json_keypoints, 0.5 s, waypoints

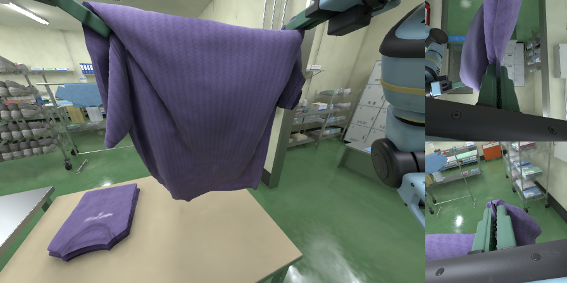R 446 -198 1551, 96 21 -18, 21 -98 2, 5. L 429 153 1541, 31 -77 -56, 95 24 19, 3. Base. Head -5 25. Camera 111 -7 1467, 91 -8 -42, -9 -100 0
{"right": {"points": [331.2, -222.7, 1573.3, 443.9, -185.9, 1551.2, 449.1, -209.9, 1551.6]}, "left": {"points": [391.9, 244.9, 1608.4, 439.4, 155.5, 1543.0, 417.9, 150.1, 1538.7]}, "base": [0.0, 0.0, 0.000], "head": [-0.086, 0.436]}

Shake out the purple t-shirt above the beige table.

{"right": {"points": [426.8, -220.4, 1494.6, 539.9, -186.3, 1471.2, 544.1, -205.8, 1471.6]}, "left": {"points": [483.9, 242.7, 1528.7, 528.4, 152.4, 1462.6, 509.1, 147.7, 1459.2]}, "base": [0.2, 0.0, 0.000]}
